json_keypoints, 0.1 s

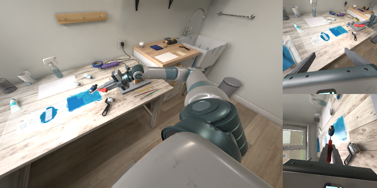R 611 -184 130, 56 71 -42, -28 -32 -91, 17. L 563 358 185, 45 -63 -63, -62 -73 30, 128. Base. Camera 112 -55 550, 50 -48 -72, -69 -72 0
{"right": {"points": [544.0, -269.2, 180.9, 616.2, -177.9, 146.6, 606.0, -189.7, 113.4]}, "left": {"points": [509.4, 434.5, 260.9, 517.5, 304.5, 207.2, 608.7, 412.4, 163.3]}, "base": [0.0, 0.0, 0.000]}

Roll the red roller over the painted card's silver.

{"right": {"points": [551.4, -310.9, 177.6, 614.7, -215.8, 139.8, 612.2, -223.4, 121.5]}, "left": {"points": [509.4, 434.6, 260.7, 517.4, 304.6, 206.8, 608.6, 412.6, 163.0]}, "base": [0.2, 0.2, 0.000]}
